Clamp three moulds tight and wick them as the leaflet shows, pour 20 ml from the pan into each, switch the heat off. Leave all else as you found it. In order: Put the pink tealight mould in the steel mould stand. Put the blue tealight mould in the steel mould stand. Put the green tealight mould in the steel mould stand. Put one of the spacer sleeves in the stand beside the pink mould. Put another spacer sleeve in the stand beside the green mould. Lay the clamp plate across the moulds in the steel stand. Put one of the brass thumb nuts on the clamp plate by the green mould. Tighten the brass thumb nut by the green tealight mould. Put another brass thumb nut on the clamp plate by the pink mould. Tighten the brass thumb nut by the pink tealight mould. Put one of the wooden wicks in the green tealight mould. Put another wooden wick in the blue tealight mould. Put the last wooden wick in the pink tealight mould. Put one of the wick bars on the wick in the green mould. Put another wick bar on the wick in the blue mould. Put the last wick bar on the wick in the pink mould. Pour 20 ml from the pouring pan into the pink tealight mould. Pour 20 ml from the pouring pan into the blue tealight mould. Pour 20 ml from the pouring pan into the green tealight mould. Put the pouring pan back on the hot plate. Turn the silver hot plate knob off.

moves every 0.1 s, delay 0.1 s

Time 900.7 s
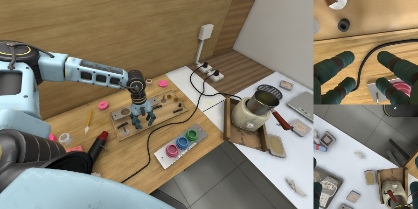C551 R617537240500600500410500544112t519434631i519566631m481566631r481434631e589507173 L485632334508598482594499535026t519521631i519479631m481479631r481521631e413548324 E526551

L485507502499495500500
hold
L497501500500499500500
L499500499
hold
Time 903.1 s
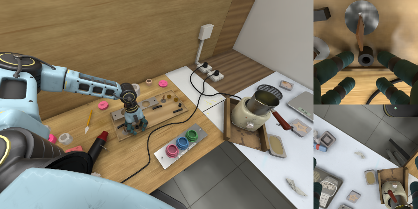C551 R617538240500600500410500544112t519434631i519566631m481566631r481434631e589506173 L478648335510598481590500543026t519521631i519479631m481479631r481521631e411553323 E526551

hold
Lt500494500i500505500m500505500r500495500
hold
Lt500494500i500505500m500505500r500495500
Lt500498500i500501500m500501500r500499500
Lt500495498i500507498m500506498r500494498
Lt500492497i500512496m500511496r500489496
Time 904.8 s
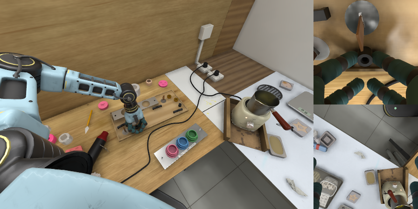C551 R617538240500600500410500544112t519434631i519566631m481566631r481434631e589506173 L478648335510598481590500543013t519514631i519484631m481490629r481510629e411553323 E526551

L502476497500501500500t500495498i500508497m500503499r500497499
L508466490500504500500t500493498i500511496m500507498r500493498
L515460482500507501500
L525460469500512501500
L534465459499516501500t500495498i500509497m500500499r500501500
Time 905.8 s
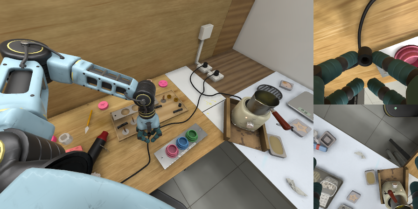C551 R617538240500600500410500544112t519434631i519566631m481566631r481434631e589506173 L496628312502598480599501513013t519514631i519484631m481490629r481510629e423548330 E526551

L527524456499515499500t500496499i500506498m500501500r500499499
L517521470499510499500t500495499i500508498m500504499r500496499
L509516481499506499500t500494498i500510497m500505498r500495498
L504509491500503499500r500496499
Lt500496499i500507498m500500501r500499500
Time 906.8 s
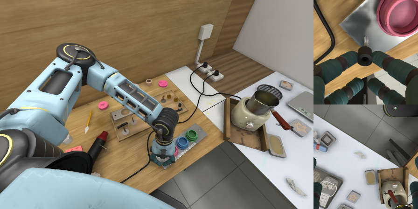C551 R617538240500600500410500544112t519434631i519566631m481566631r481434631e589506173 L507638294498598479600500491013t519514631i519484631m481489630r481511630e444554335 E526551

Lt500499500
L498500500t500496499i500507498m500503499r500497499
Lt500493497i500511496m500508497r500492497
Lt500493497
Lt500494498i500509497m500504499r500496499
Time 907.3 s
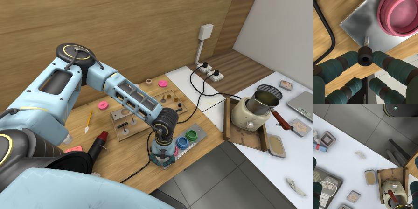C551 R617538240500600500410500544112t519434631i519566631m481566631r481434631e589506173 L507638294498598479600500491012t519514631i519485631m481489629r481511629e444554335 E526551

Lt500495499i500508497m500500501r500501500
Lt500496499i500507498m500498501r500502501
Lt500497499i500506498m500497501r500503501
L500501500t500498499i500504499m500496501r500504502
L500503500i500503499m500496502r500504502
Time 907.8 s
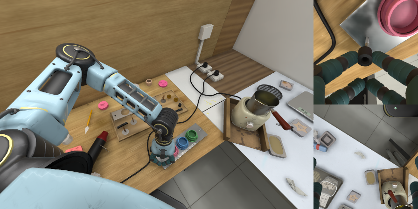C551 R617538240500600500410500544112t519434631i519566631m481566631r481434631e589506173 L507638294498598479600500491013t519513631i519485631m481491629r481509628e444554335 E526551

L501505500499500500500m500496501r500504501
L501507500t500498500
L500508499m500499500r500501500
L499510499t500496499i500506498m500502499r500498499e505501500
L499513500m500503499r500497499e505502500
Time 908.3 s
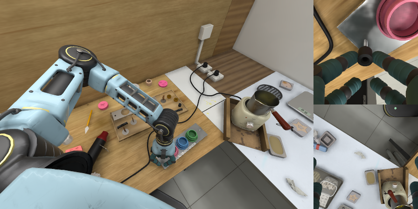C551 R617538240500600500410500544112t519434631i519566631m481566631r481434631e589506173 L507640294497597478600501491014t519514631i519484631m481487630r481513630e445556335 E526551

L499515500t500497499m500502500r500498500e506506499
L499516500i500504498m500500501r500500501
L499513499i500504499m500498501r500501501
L499509500t500498499i500503499r500502500
Lm500498500r500502500
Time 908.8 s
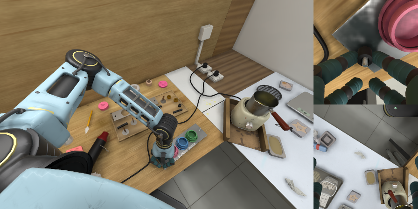C551 R617539240500600500410500544112t519434631i519566631m481566631r481434631e589507173 L507647294497597478600501491013t519514631i519484631m481488630r481512630e447559335 E526551

Li500503499
Lt500499500
Lt500497499i500506498m500502499r500498499
Lt500495499i500508498m500505499r500495499
L499500499t500496499i500506498m500504499r500497499
Lt500499500i500502500m500499500r500501500
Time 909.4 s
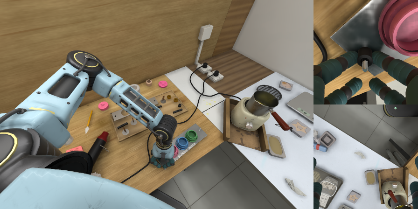C551 R617539240500600500410500544112t519434631i519566631m481566631r481434631e589507173 L507648294498598478600501491012t519513631i519485631m481489630r481511629e447559335 E526551

Lt500502500i500498500m500496501r500504501
Lt500504500i500496500m500493501r500506501
Lt500506500i500494500m500492501r500507501
Lt500508500i500494500m500493501r500507501
Lt500507500i500497500
Lt500506500m500497501
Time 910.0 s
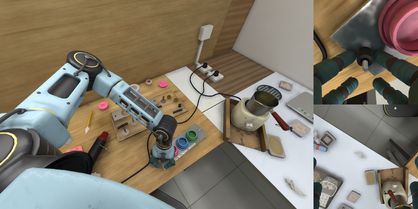C551 R617539240500600500410500544112t519434631i519566631m481566631r481434631e589507173 L507648294498598478600500491026t519520631i519478631m481481631r481519631e447559335 E526551

Lm500498500r500502500
L499498500
L499494500
L499486500t500498500
L500477502500498500500t500497500
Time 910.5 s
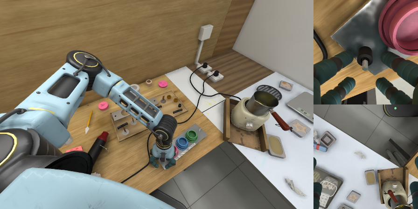C551 R617539240500600500410500544112t519434631i519566631m481566631r481434631e589507173 L507647294498598478600500491031t519525631i519478631m481479631r481521631e446558335 E526551

L501469507500493500500
L501466513499486500500
L503468521498478500500
L503473528498471500500
L504478533498466499500
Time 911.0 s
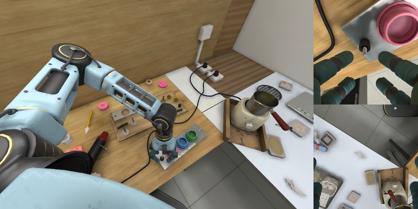C551 R617539240500600500410500544112t519434631i519566631m481566631r481434631e589507173 L508636298501597477600500505028t519522631i519478631m481479631r481521631e441553335 E526551

L505482535498463499500
L505486536498462499500e480494496
L505490536498462499500e483495495
L505494536498463498500e485498496
L505497536498463498500e487499496
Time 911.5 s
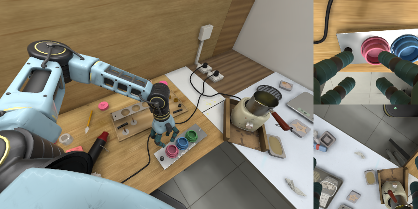C551 R617539240500600500410500544112t519434631i519566631m481566631r481434631e589507173 L511628313514597478583500556028t519522631i519478631m481479631r481521631e431551333 E526551

L505498537499462498500
L505499537499462498500
L505499536500462497500
L505500535500462497500
L505500535500462497500
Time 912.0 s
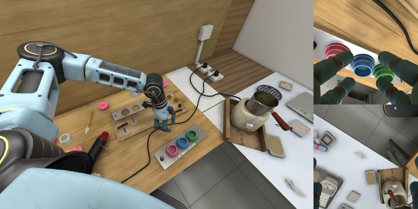C551 R617539240500600500410500544112t519434631i519566631m481566631r481434631e589507173 L514627329527595487541500591028t519522631i519478631m481479631r481521631e427551331 E526551

L506500535500462497500
L506500535501462497500e505498502
L506501535501462497500
L506504535501462497500
L506508535501462497500
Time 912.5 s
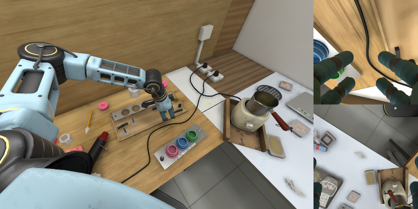C551 R617539240500600500410500544112t519434631i519566631m481566631r481434631e589507173 L517628345533594505485500599028t519522631i519478631m481479631r481521631e427551331 E526551

L506512535502463498500
L506515535502463498500
L506515533503465498500
L505514529503469498500e523508505
L504511522502476499500
